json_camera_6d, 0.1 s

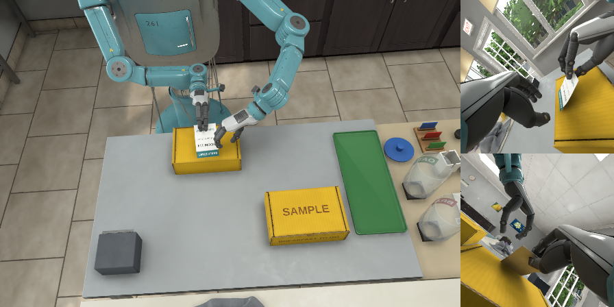R -91 -89 1277, 7 100 4, -2 4 -100, 0, tips 16 40 123, 22 50 125, 4 52 125. L -13 -41 1222, -26 64 72, 85 -20 48, 36, tips 15 -21 124, 21 -72 125, 4 -73 125. Base. Camera 1950, -5 -53 -84
{"right": {"position": [-0.091, -0.089, 1.277], "rotation": [0.998, -0.067, -0.022, -0.019, 0.044, -0.999], "gripper": 0.000, "thumb": [0.016, 0.040, 0.123], "index": [0.022, 0.050, 0.125], "middle": [0.004, 0.052, 0.125]}, "left": {"position": [-0.013, -0.041, 1.222], "rotation": [-0.457, -0.740, 0.494, 0.851, -0.202, 0.484], "gripper": 0.036, "thumb": [0.015, -0.021, 0.124], "index": [0.021, -0.072, 0.125], "middle": [0.004, -0.073, 0.125]}, "base": [0.000, 0.000, 0.000]}

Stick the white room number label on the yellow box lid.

{"right": {"position": [-0.089, -0.090, 1.298], "rotation": [0.998, -0.066, -0.021, -0.018, 0.045, -0.999], "gripper": 0.000, "thumb": [0.019, 0.049, 0.120], "index": [0.021, 0.041, 0.121], "middle": [0.005, 0.047, 0.123]}, "left": {"position": [-0.036, -0.032, 1.234], "rotation": [-0.449, -0.743, 0.497, 0.855, -0.195, 0.480], "gripper": 0.037, "thumb": [0.015, -0.021, 0.124], "index": [0.021, -0.073, 0.125], "middle": [0.004, -0.072, 0.125]}, "base": [0.000, 0.000, 0.000]}
